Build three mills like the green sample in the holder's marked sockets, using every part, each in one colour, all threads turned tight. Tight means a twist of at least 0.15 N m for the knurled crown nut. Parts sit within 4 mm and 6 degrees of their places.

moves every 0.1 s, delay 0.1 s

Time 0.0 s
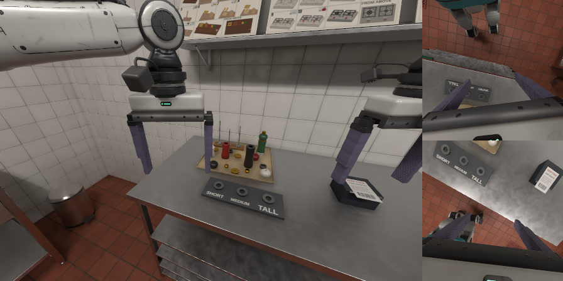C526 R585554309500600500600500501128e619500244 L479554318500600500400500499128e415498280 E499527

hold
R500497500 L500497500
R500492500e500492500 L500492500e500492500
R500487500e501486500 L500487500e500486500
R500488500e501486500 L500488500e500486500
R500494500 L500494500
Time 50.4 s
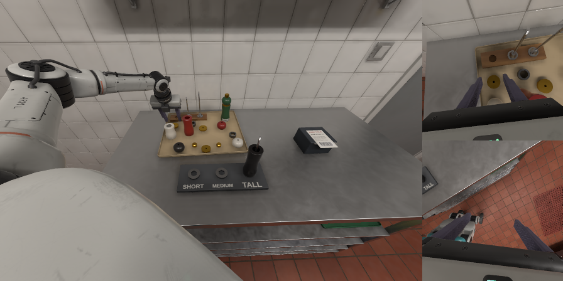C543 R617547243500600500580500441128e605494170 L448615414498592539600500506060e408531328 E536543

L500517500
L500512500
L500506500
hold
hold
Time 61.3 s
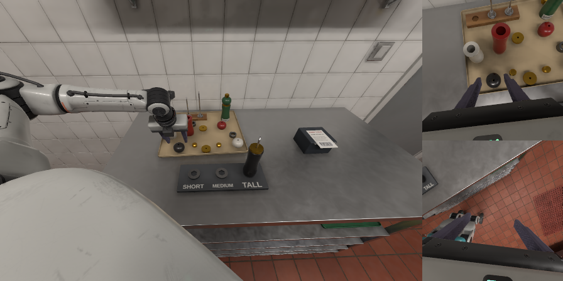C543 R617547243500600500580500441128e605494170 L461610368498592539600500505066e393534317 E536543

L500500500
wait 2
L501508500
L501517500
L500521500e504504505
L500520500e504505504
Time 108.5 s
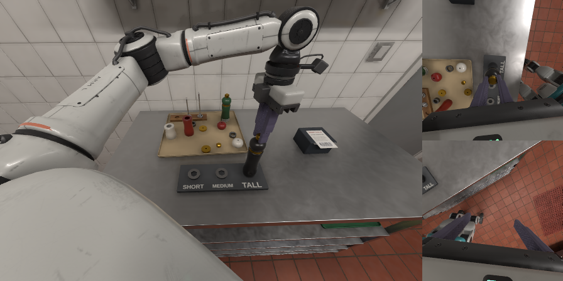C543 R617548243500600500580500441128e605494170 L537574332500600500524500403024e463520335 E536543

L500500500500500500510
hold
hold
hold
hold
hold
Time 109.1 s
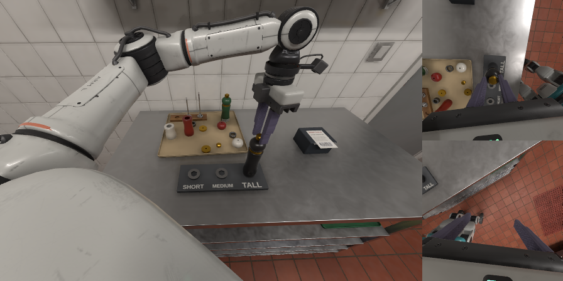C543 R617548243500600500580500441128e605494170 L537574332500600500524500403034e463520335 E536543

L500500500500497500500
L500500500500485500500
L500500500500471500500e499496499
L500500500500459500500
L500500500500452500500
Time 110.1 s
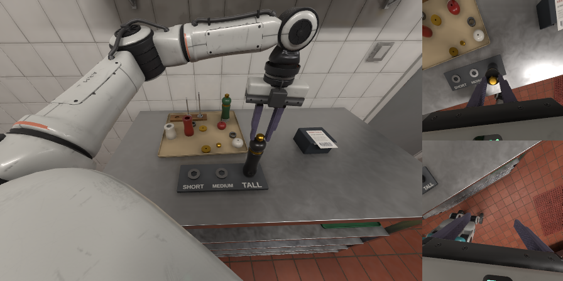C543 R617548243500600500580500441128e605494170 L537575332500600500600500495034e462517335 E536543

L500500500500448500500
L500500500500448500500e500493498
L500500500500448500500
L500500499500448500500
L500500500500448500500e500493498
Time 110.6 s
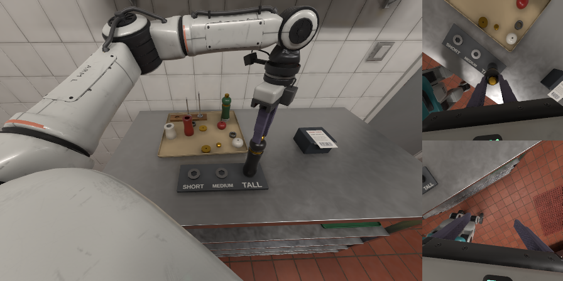C543 R617547243500600500580500441128e605494170 L537574332500600500559500581034e462513334 E536543

L500500500500448500500
L500500500500447500500e500492497
L500500500500447500500
L500499500500448500500
L500500500500448500500e500490496
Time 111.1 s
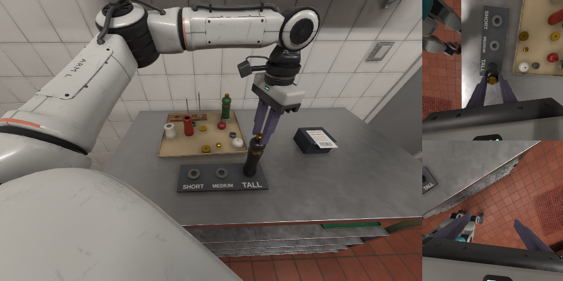C543 R617547243500600500580500441128e605494170 L537574332500600500464500593034e462510332 E536543

L500500500500448500500
L500499500500448500500
L500500500500448500500e499492496
L500500500500448499500
L500500500500448499500
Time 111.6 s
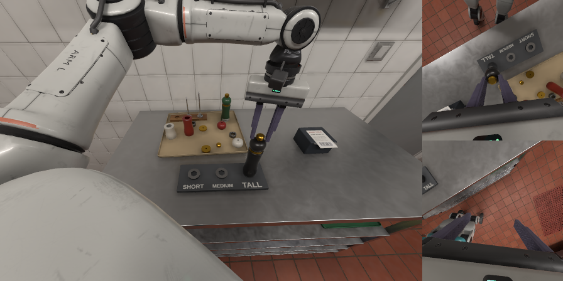C543 R617547243500600500580500441128e605494170 L537574332500600500402499520034e462505330 E536543

L500500500500448500500e501490495
L500500500500449500500
L500500500500454500500
L500500499500462500500e501493496
L500500500500478500500
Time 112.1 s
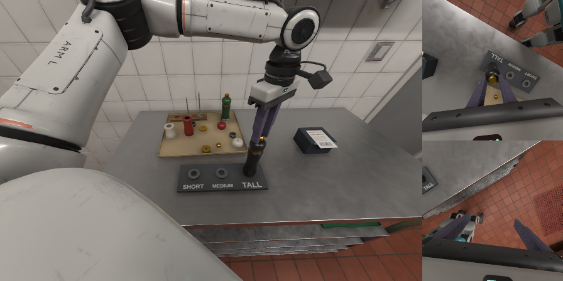C543 R617547243500600500580500441128e605494170 L537574332499600500425500434034e462501328 E536543

L500500500500493500500
L500500500
hold
L500500500500500499486
hold
L500500500500500500500
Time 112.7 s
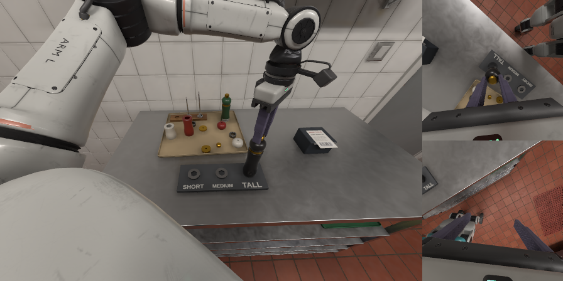C543 R617547243500600500580500441128e605494170 L537574332500600500434500425034e462499327 E536543

hold
hold
hold
L500500500500502500494
L500500500500514500500
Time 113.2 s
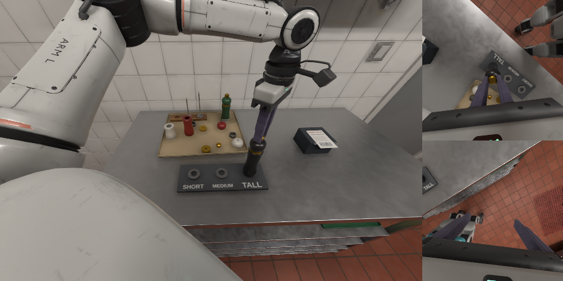C543 R617547243500600500580500441128e605494170 L537574332500600500434500425024e462499327 E536543

L500500500500529500500
L500500500500541500500e500506503
L500500500500548500500
L500500500500551500500
L500500500500551501500e500508504
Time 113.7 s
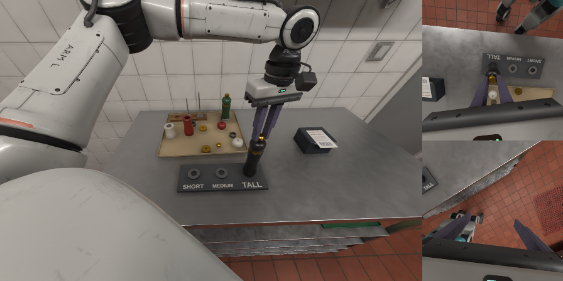C543 R617547243500600500580500441128e605494170 L537574332500600500401500483024e462502329 E536543

L500500500500551501500
L500500500500552501500
L499500500500552500500e500507503
L499501500500552500500
L499501500500552501500
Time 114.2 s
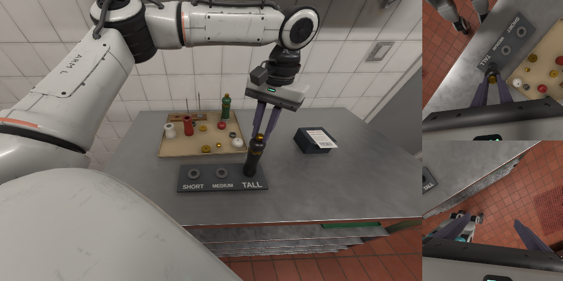C543 R617547243500600500580500441128e605494170 L537574332500600500431500573024e461507331 E536543

L500501500500551501500e502506502
L500501500500551500500
L500501500500552500500
L500501500500552500500e501506502
L500501500500552500500
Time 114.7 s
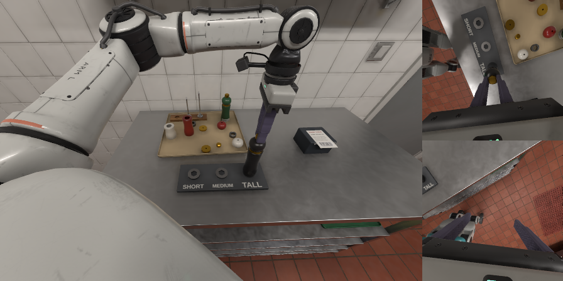C543 R617547243500600500580500441128e605494170 L537574332500600500523500597024e462512333 E536543

L500501500500552500500
L499501500500552500500e501506502
L499501500500551500500
L500501500500551500500
L500501500500552501500e502504501
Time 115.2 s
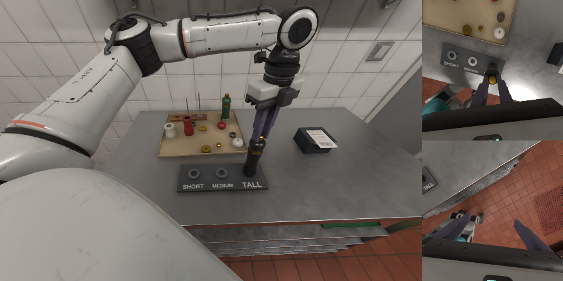C543 R617547243500600500580500441128e605494170 L537574332500600500594500535024e462515334 E536543

L500501500500552501500
L500501500500552500500
L500501500500552500500e501505501
L500501501500552500500
L500501501500550501500
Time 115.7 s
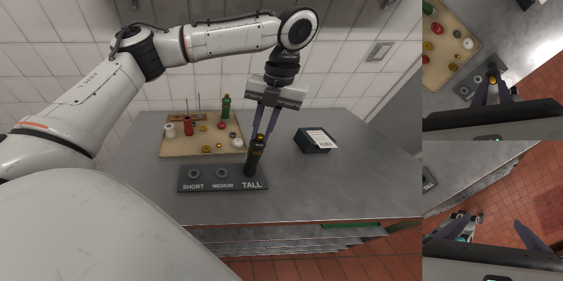C543 R617547243500600500580500441128e605494170 L537574332500600500581500441024e462518335 E536543

L500501500500544501500e502502500
L500501500500536500500
L500501500500525500500
L500501500500514500500
L500501500500506500500
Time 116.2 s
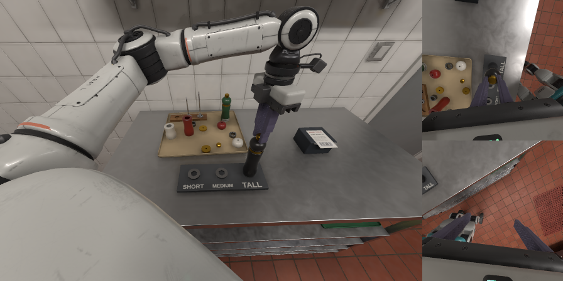C543 R617547243500600500580500441128e605494170 L537574332500600500527500404024e463520335 E536543

hold
hold
L500501501500500500510
hold
hold
hold
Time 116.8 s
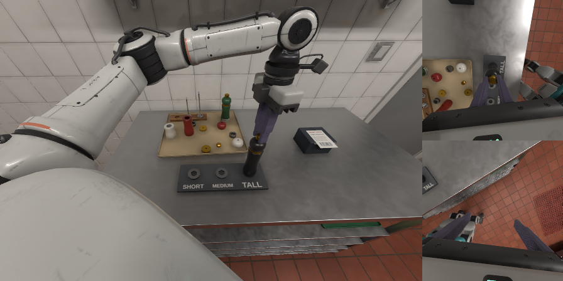C543 R617547243500600500580500441128e605494170 L537574332500600500523500403024e463520335 E536543

L501500500500497500500
L501499499500485500500
L500499499500471500500
L500500500500459500500e499494499
L500500501500451500500
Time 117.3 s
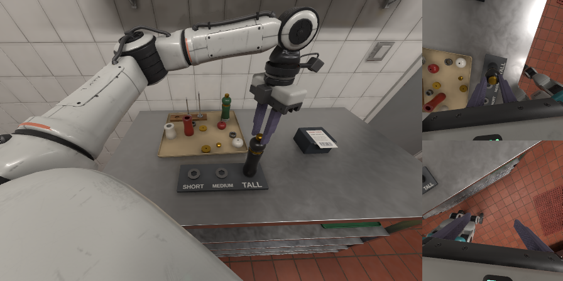C543 R617547243500600500580500441128e605494170 L537574332500600500545500411034e463520335 E536543

L500499500500448500500
L500500500500448500500e499493498
L500500500500448500500
L500500500500448500500
L500500500500448500500
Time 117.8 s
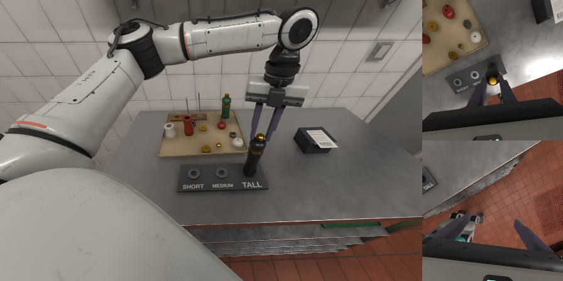C543 R617547243500600500580500441128e605494170 L537574332500600500599500486034e462516334 E536543

L500500500500448500500e499492498
L500500500500448500500
L500500500500448500500
L500500500500448500500e500494498
L500500500500448500500
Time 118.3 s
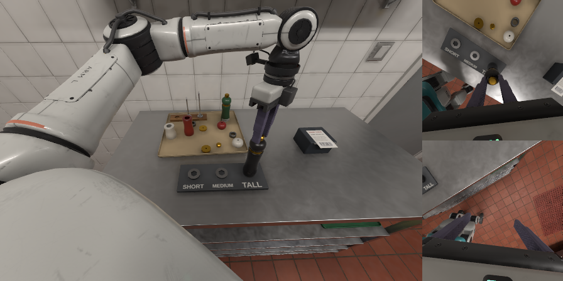C543 R617547243500600500580500441128e605494170 L537574332500600500566500575034e462514334 E536543

L500500499500448500500
L500500500500448500500e501491497
L500499500500448500500
L500499500500448500500
L500500500500448500500e500492497
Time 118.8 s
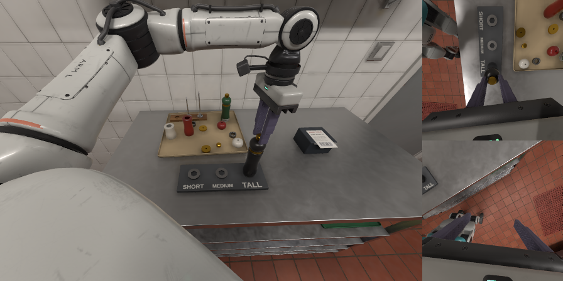C543 R617547243500600500580500441128e605494170 L537574332500600500473500596034e462510332 E536543

L500500501500447500500
L500500500499448500500
L500500500500448500500e500491496
L500500500500448500500
L500500499500448500500e500490495
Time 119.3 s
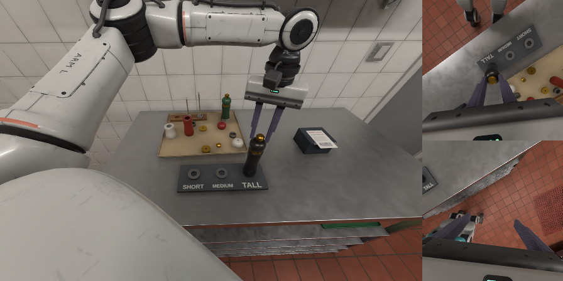C543 R617548243500600500580500441128e605494170 L537575332499600500405499530034e462506331 E536543

L500501500500448500500
L500500500500449500500
L500500500500454500500e500491495
L500499500500462500500
L500499500500477500500
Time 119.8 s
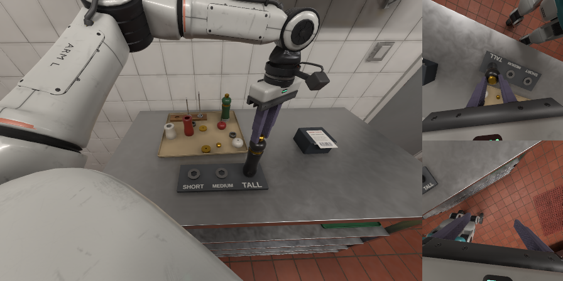C543 R617547243500600500580500441128e605494170 L537575332499600500425499434034e462500328 E536543

hold
hold
hold
L500500500500500500486
hold
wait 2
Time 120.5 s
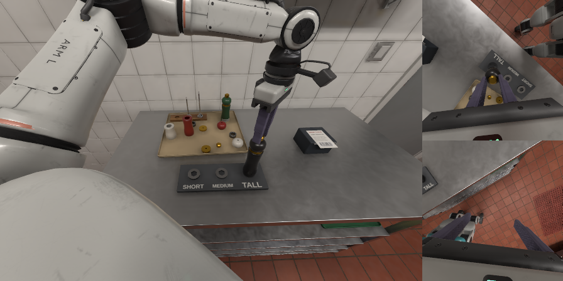C543 R617547243500600500580500441128e605494170 L537574332499600500434499425034e462500327 E536543

hold
hold
L500500499500508500500
L500500499500522500495
L500501500500535500500e499505503
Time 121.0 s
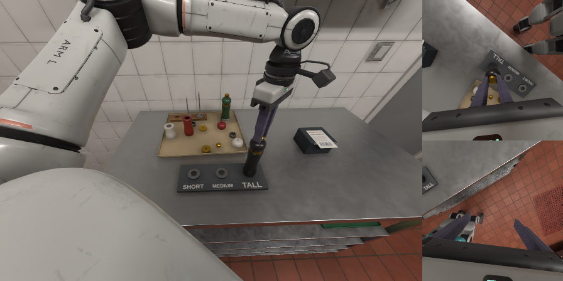C543 R617547243500600500580500441128e605494170 L537574332499600500427500431023e462500328 E536543

L500501500500545500500
L500500500500550500500
L500501500500551500500e499509504
L500501500499551500500
L500501500499552500500
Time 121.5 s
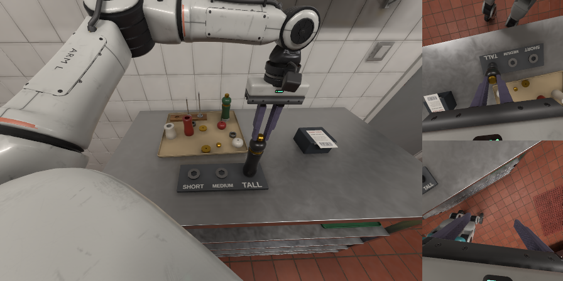C543 R617547243500600500580500441128e605493170 L537574332500600500401500512023e462504330 E536543

L500501500500552500500e500507504
L500501500500552500500
L500501500500552500500
L500501500500551500500e500507502
L499501500500551500500
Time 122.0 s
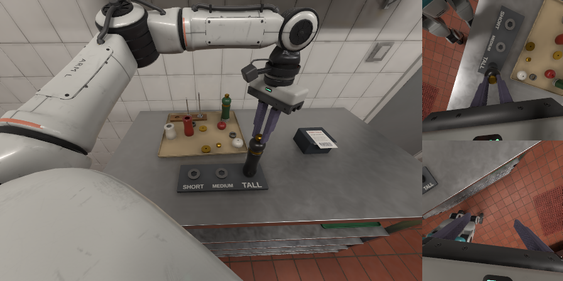C543 R617547243500600500580500441128e605494170 L537574332500600500464500593023e462510332 E536543

L499501500500552500500
L500501501500552500500e501505502
L500501501500552501500
L500501500500552500500
L500501500500552500500
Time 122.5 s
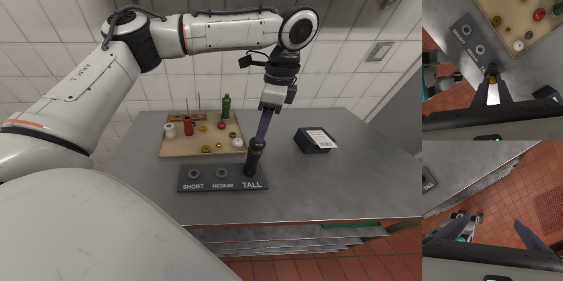C543 R617547243500600500580500441128e605494170 L537574332500600500550500586023e462513333 E536543

L500501500500551500500e501504501
L500501500500551500500
L500501500500552500500
L500501500500552500500e501504501
L500501500500552500500
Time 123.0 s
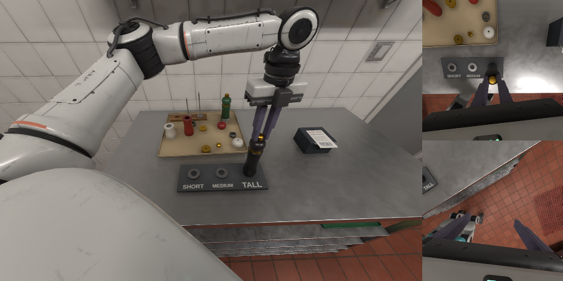C543 R617547243500600500580500441128e605494170 L537574332500600500600500507023e462516334 E536543

L500501500500552500500
L500501500500553500500
L500501500500553500500e501503501
L500500500500548500500
L500500500500541500500
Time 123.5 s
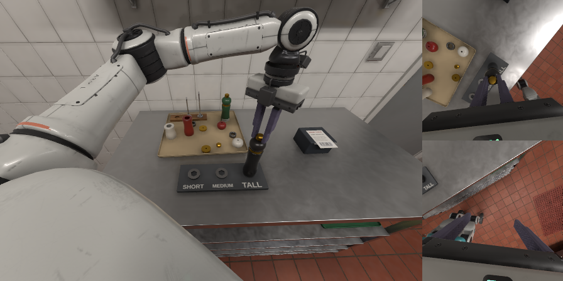C543 R617547243500600500580500441128e605494170 L537575332500600500562500421024e463519335 E536543

L500500500500531500500
L500500500500520500500
L500500500500511500500
hold
hold
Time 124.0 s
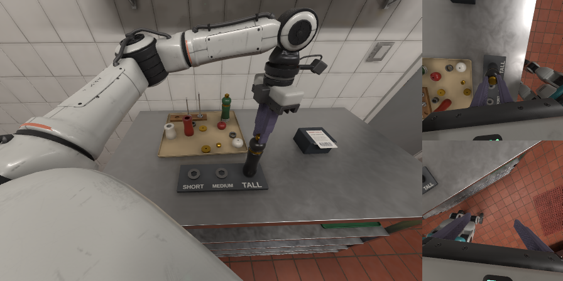C543 R617548243500600500580500441128e605494170 L537575332500600500525500403024e463521335 E536543

L500500500500501500511
hold
hold
hold
L500499500
L500490500
